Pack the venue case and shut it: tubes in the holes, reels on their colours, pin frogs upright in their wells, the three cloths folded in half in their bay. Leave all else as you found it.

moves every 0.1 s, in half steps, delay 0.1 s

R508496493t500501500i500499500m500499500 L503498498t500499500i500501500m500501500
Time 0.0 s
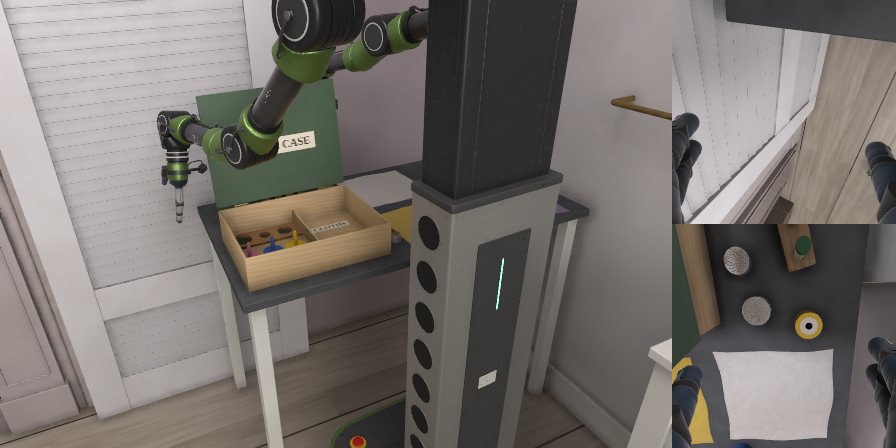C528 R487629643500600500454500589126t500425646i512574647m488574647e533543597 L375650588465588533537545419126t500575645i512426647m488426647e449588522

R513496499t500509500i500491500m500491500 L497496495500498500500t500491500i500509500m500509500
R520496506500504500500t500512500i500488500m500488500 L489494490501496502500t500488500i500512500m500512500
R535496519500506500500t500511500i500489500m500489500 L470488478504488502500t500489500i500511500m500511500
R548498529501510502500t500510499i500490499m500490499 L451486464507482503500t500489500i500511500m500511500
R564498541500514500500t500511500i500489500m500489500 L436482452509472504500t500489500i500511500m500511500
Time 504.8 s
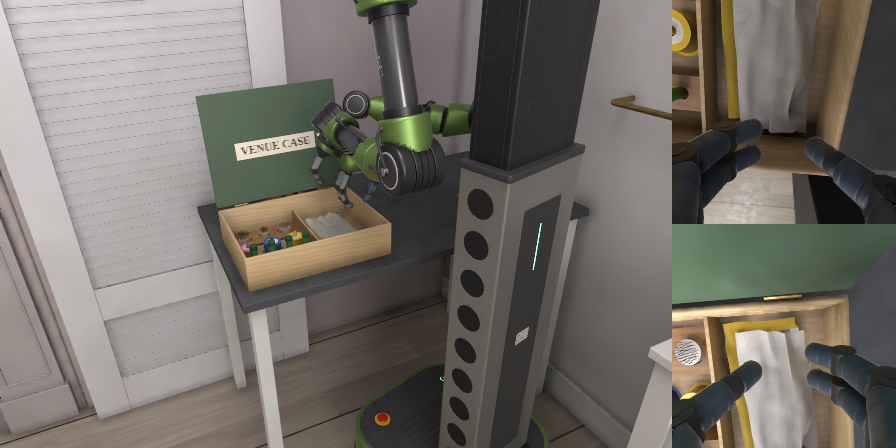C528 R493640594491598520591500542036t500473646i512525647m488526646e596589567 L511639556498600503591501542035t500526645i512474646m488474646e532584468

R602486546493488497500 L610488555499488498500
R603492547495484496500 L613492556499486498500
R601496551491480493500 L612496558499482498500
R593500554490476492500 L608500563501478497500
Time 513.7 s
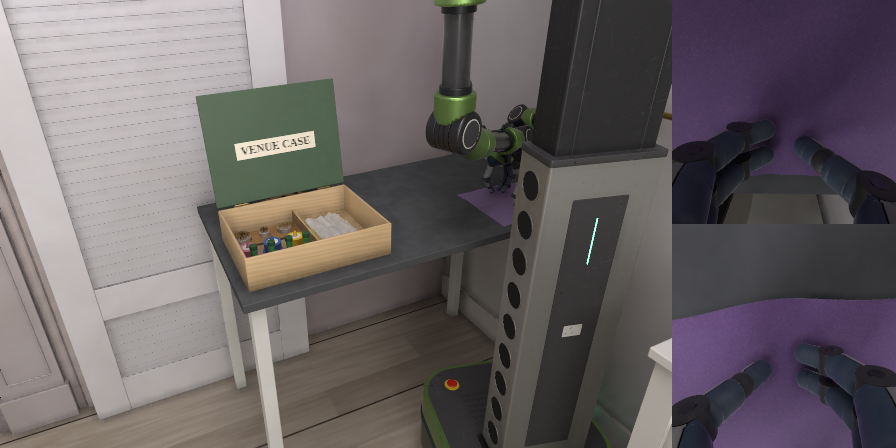C528 R629673639500600500594500534017t500482646i512517647m488516647e671589567 L642673601501600500594500534014t500517646i512485647m488485647e566590538

L499498498501500502500
Ri500499500m500499500
hold
Rt500497500i500503500m500503500 Lt500502500i500498500m500498500
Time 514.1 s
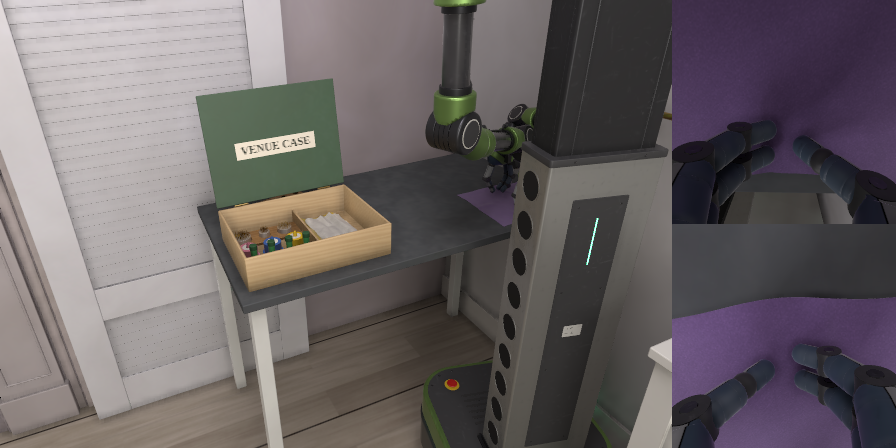C528 R629673638500600500594500534014t500484645i512515647m488515647e671589567 L642672601500600500594500534013t500516646i512485646m488486647e566590538

Rt500489500i500511500m500511500 Lt500510500i500490501m500489500
Rt500481500i500520500m500520500 Lt500518500i500482501m500481500
Rt500482500i500518500m500518500 Lt500519500i500481500m500481500
hold
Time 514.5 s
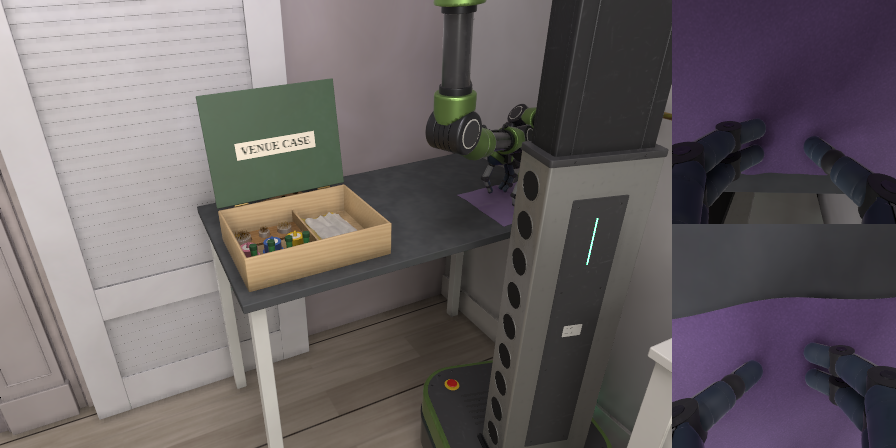C528 R629673638500600500594500534040t500471646i512528647m488528647e671589567 L642672601500600500594500534037t500528646i512474647m488473647e566590538

Rt500495500
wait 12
R499500498 L501500497
R499502498 L501502497
R499504498 L501504497
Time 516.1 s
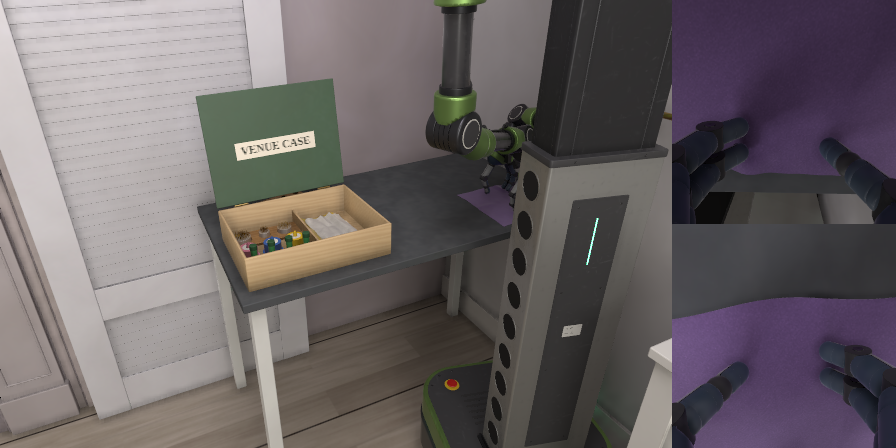C528 R629673638500600500594500534056t500463646i512536647m488536647e671589567 L642673601500600500594500534056t500537646i512464647m488464647e566590538

R501506497 L500506500
L500506500
R502504499
R500504500 L499504498
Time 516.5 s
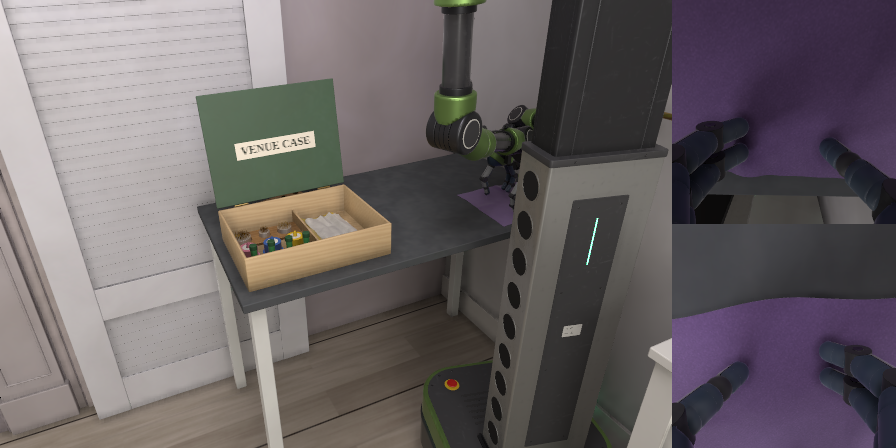C528 R629674638500600500594500534056t500463646i512536647m488536647e671589567 L642674601500600500594500534056t500537646i512464647m488464647e567590538

R499506498 L499504498
R499506498 L499506498
hold
L499506498
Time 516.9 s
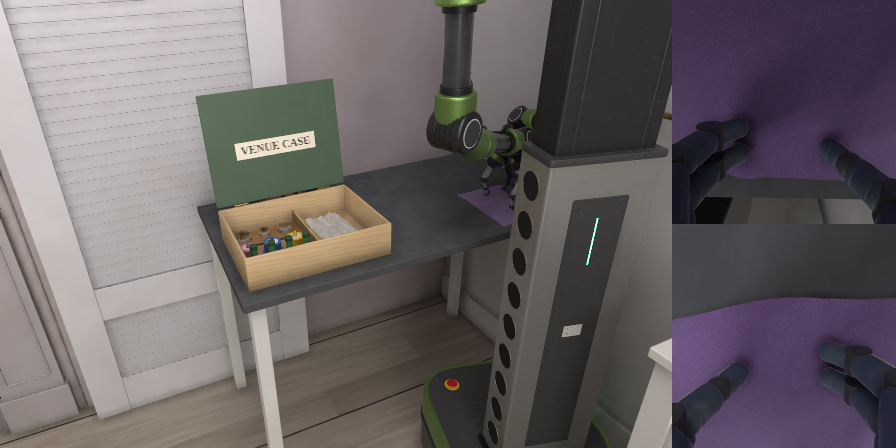C528 R629674638500600500594500534056t500463645i512536646m488536646e671589567 L642674601500600500594500534056t500537646i512464647m488464647e567590538

R500508500
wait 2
Rt500502500i500498500m500498500 Lt500497500i500503500m500503500
Rt500511500i500489500m500489500 Lt500489500i500511500m500511500
Ri500488500m500488500 Lt500488500i500512500m500512500
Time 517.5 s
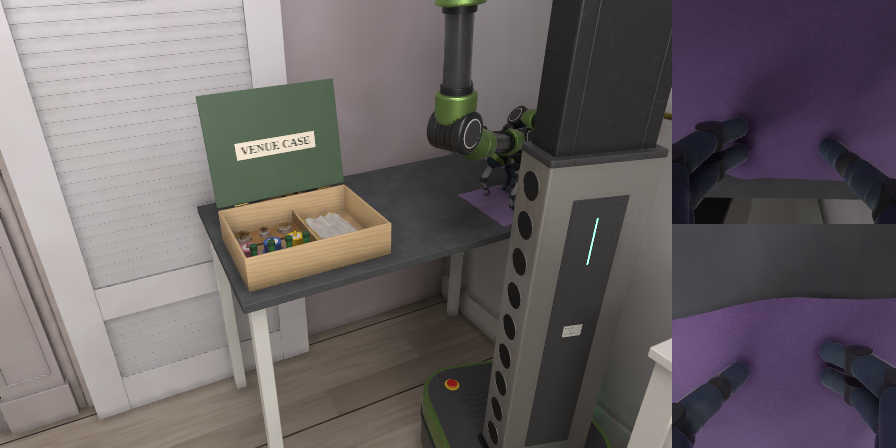C528 R629674638500600500594500534056t500463645i512536646m488536646e671589568 L642674601500600500594500534056t500537646i512464647m488464647e567590538

Rt500501500i500492500m500492500 Lt500495499i500503499m500504499
R501508497t500511498i500493499m500492499 Lt500483495i500512497m500515497
Rt500524493i500485496m500482496 Lt500471489i500520494m500525493
Rt500535486i500476492m500474492 Lt500469487i500524493m500528492
